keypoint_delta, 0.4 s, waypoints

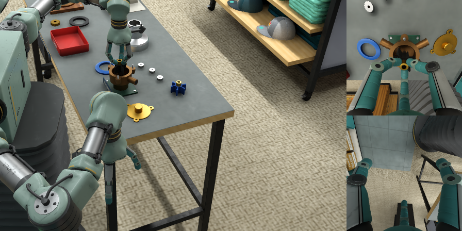R -118 972 894, 0 100 0, -3 0 100, 142, tips 0 -82 147, 71 41 147, -71 41 147. L -148 1030 1546, 1 100 0, 82 -1 -57, 16, tips 0 14 146, 13 -7 146, -17 -9 147. Base. Camera 1162, 3 64 77, 100 -5 0

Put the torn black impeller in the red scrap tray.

R500500499500500500500500500 L461468547487500508512500491t500488494i484505491m519509489 B500500500
